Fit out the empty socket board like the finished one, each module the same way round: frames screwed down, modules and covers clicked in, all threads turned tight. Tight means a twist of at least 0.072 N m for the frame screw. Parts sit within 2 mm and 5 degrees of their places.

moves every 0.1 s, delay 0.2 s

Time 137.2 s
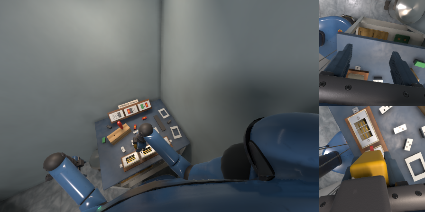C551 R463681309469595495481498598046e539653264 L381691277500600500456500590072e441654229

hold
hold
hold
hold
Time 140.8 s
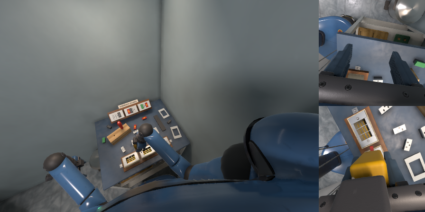C551 R462681308468594495481499598046e539653264 L381690277500600500456500590072e441654229

hold
hold
hold
hold
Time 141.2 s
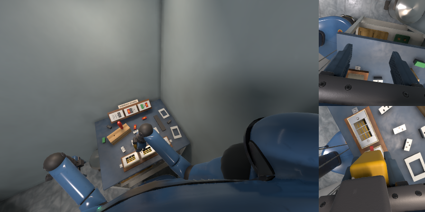C551 R462681308468594495481499598046e539653264 L381690277500600500456500590072e441654229

hold
hold
hold
hold
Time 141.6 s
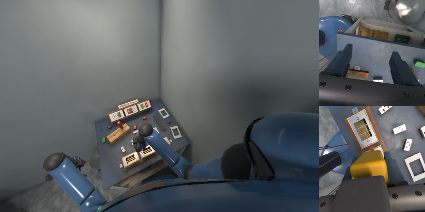C551 R462681308468594495481499598046e539653264 L381690277500600500456500590072e441654229

hold
hold
hold
hold
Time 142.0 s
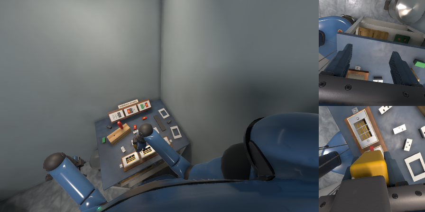C551 R462681308468594495481499598046e539653264 L381690277500600500456500590072e441654229

hold
hold
hold
hold
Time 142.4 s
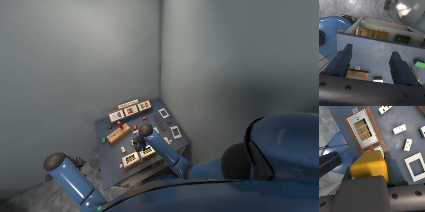C551 R462681308468594495481499598046e539653264 L381690277500600500456500590072e441654229

hold
hold
hold
hold
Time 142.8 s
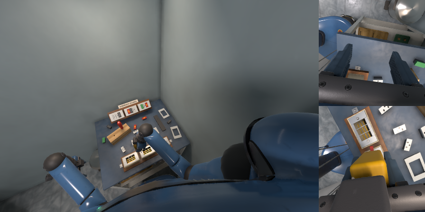C551 R462681308468594495481499598046e539653264 L381690277500600500456500590072e441654229

hold
hold
hold
hold
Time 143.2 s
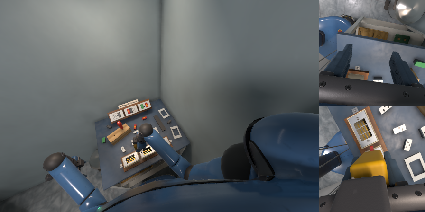C551 R462681308468594495481499598046e539653264 L381690277500600500456500590072e441654229

hold
hold
hold
hold
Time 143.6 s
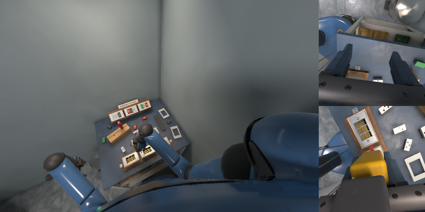C551 R462681308468594495481499598046e539653264 L381690277500600500456500590072e441654229

hold
R501504499499497499500
R501498499499493499500
R500494499
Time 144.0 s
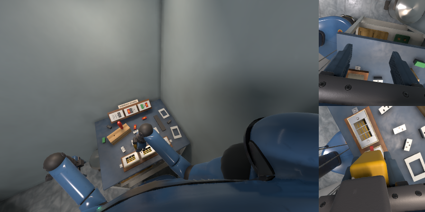C551 R463681308468594495480499598046e539653264 L381690277500600500456500590072e441654229

R500490501
R501491503500503501500
R502494505500506501500
R502497504500505500500
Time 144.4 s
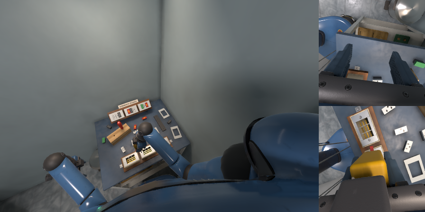C551 R463678308469595492475500597046e538653264 L381690276500600500456500590072e442654228

R501498503
hold
hold
hold
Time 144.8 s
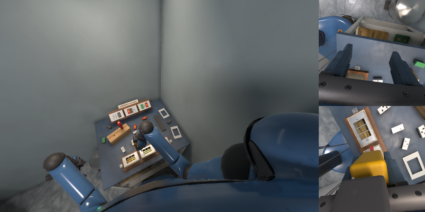C551 R463677310468595494481500598046e538653265 L381690277500600500456500590072e441654229

hold
hold
hold
R499501496
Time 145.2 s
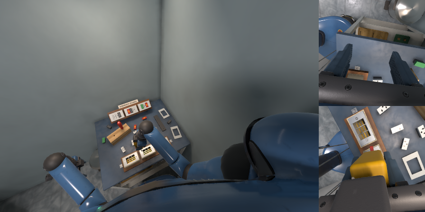C551 R463677310468595494481500598046e538653265 L381691277500600500456500590072e441654229

R499503493
R499503494
R499502497
R500503499
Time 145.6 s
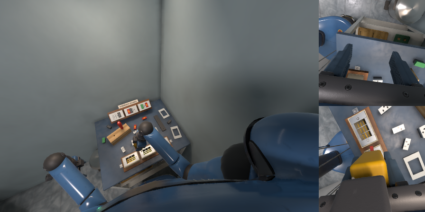C551 R463678308468595494481500598046e539653264 L381691277500600500456500590072e442654229

R501504500
R501505501
R500506500
R500506500
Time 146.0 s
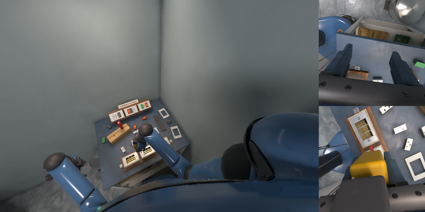C551 R463680308468595494481500598046e539653264 L381691277500600500456500590072e441654229

R500508500
hold
R499506500
hold
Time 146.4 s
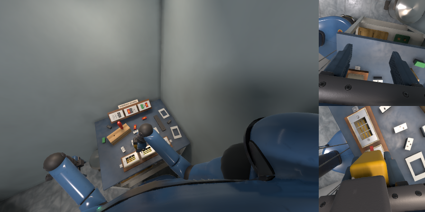C551 R463681308469595494480500598046e539653264 L381691277500600500456500590072e441654229

R499507500
hold
R499507499500502501500
hold
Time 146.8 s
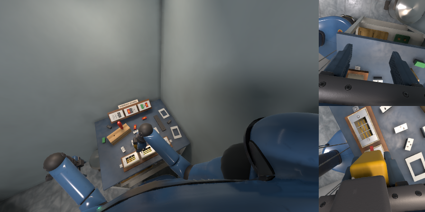C551 R463681308469595493479500598046e539653264 L381691277500600500456500590072e441654229

hold
R499508500
hold
hold
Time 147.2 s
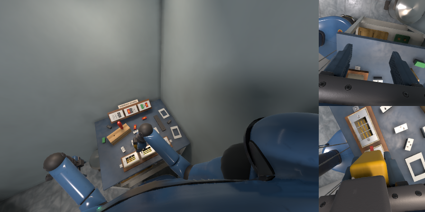C551 R463681308469595494480500598046e539653264 L381691277500600500456500590072e441654229

hold
hold
R499509500
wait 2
R499502499500497501500
R499495499500494501500
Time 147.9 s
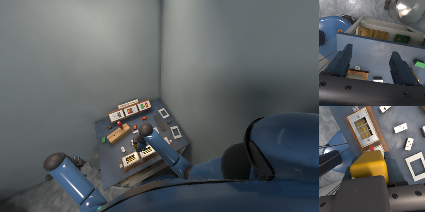C551 R463681308469595494480500598046e539653264 L381691277500600500456500590072e441654229

R499491499
R501489501
R511493505500504500500
R521496510500510500500
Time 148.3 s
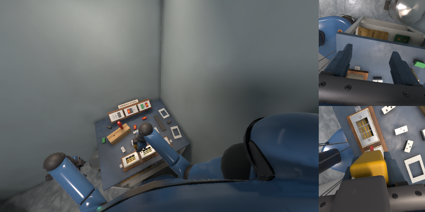C551 R463679307468595492475500597046e539653264 L381691276500600500456500590072e442654228

R531498516500516500500
R537498520500519500500
R532499517500516500500
R523499512500511500500
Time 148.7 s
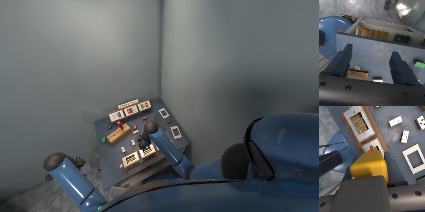C551 R474678313467594498493500600046e544654261 L381691277500600500456500590072e441654229

R511501506500506499500
R503502502
R500504500
R500505500
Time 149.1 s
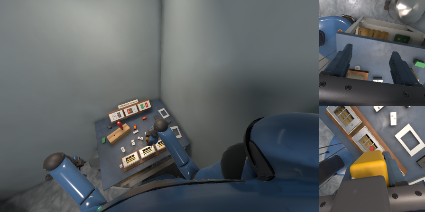C551 R482678318468595502507500600046e546654258 L381691277500600500456500590072e441654229

R500506499
R500507499
R500510499
R500512500
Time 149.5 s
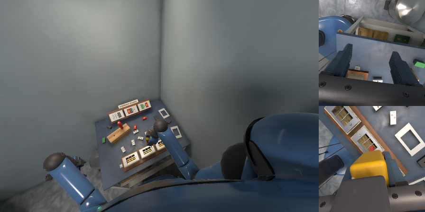C551 R482680318468595503507500600046e546654258 L381691277500600500456500590072e441654229

R500513500
hold
hold
hold
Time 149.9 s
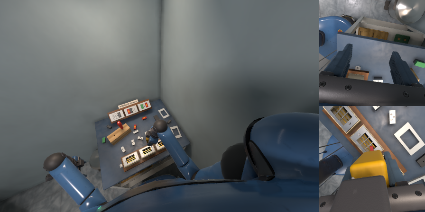C551 R482680319469595503507499600046e546654259 L381691277500600500456500590072e441654230

R499513501
hold
hold
hold
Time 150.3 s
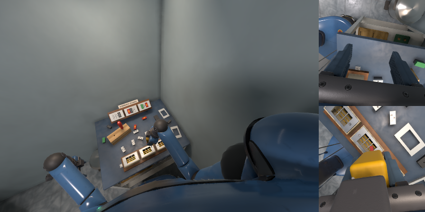C551 R482680319469595503507499600046e546654259 L381691277500600500456500590072e441654230

hold
hold
hold
hold
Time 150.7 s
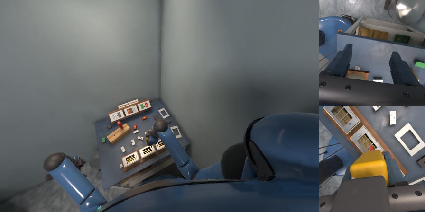C551 R482680319469595503507499600046e546654259 L381691277500600500456500590072e441654230

R499512501
hold
R499512499
hold
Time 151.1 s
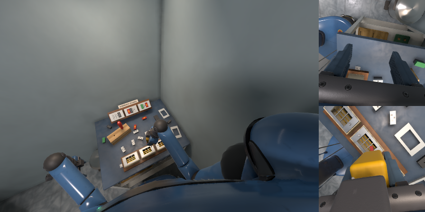C551 R482680319469595503507499600046e546654259 L381691277500600500456500590072e441654230

hold
R500512500
hold
hold
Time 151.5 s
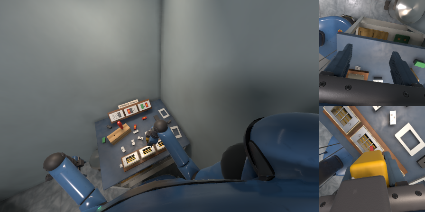C551 R482681318469595503507499600046e546654259 L381691277500600500456500590072e441654230

hold
hold
hold
R501512501
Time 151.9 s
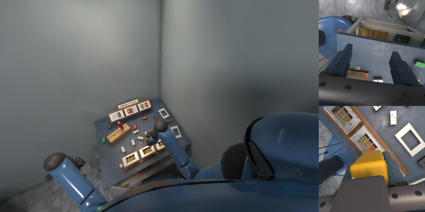C551 R482681318467594502507500600046e547654259 L381691277500600500456500590072e441654230

hold
hold
R501512499
hold
